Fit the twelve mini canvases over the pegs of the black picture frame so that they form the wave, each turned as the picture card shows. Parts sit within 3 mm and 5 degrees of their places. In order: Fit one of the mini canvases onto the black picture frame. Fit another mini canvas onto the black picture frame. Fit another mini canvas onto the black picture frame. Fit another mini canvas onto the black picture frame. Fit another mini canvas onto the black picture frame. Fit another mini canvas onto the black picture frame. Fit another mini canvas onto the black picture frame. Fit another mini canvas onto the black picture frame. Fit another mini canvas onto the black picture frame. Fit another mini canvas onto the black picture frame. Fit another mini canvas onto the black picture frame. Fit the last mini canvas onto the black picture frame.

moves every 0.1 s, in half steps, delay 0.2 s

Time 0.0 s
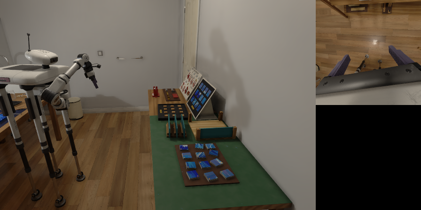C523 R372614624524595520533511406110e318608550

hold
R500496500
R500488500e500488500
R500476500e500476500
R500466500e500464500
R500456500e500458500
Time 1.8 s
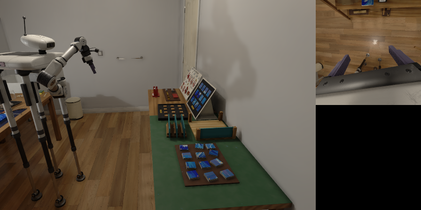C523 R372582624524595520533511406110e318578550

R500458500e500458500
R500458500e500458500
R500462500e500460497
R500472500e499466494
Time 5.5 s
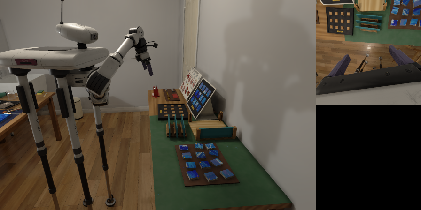C523 R487569534524595520534512406110e433564459

B529486500
B523488500
B518491500
B512495500
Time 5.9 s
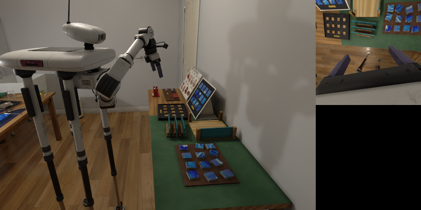C523 R498569525524595520534512407110e444564450

B505498500
hold
hold
hold
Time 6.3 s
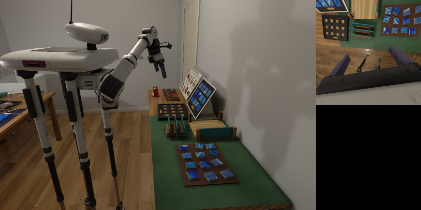C523 R501569523524595520534512407110e447564448

hold
hold
hold
R504516493498498499460
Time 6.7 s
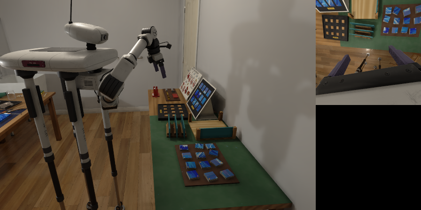C523 R501569523524595520534511406110e447564448

R511534483497494497460
R523560469495484496460
R532582459495474496500
R538594448497466497470e491578464
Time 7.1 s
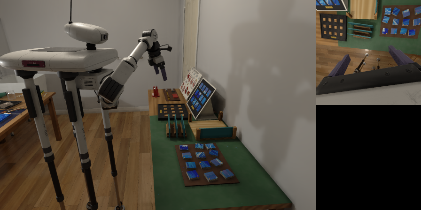C523 R503576519524595520539509408095e447570445

R542594444497460495500e476570467
R544590438498460493500e468560473
R546588435498460493500e479566478
R548586433498460493500
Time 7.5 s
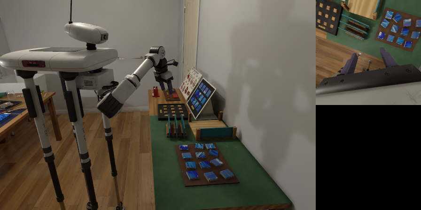C523 R512597507522595524563505423065e444585438

R546588435498460493500
R545590436499460494500
R544592438499460494500
R541594441501460496500
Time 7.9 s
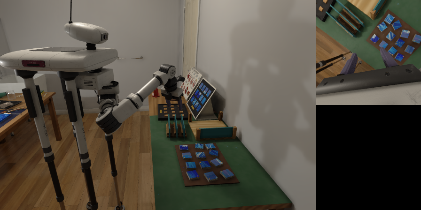C523 R522616493518594530584502445065e444603435

R540594442503460497500
R540594442501458498500e515544507
R541592441501460498500e512516505
R540588439501462498500
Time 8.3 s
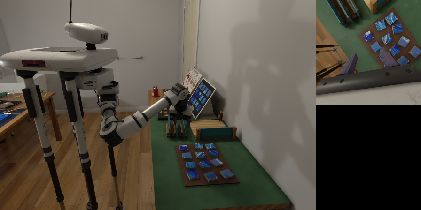C523 R530634482511593536595501469065e445615435

R537578443501464498500
R530556457501474498500
R520532473500484500500
R509512486500492500500
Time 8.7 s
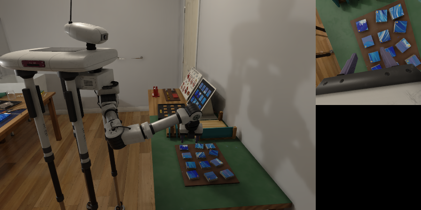C523 R538654469501592539600500498065e451621438

hold
hold
hold
R500500500
R501504498
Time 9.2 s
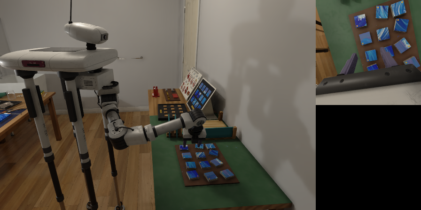C523 R539655467499592539600500502065e453621438

R499524494
R499546489
R499564486500502500500
R499570486
R499570486498502499500
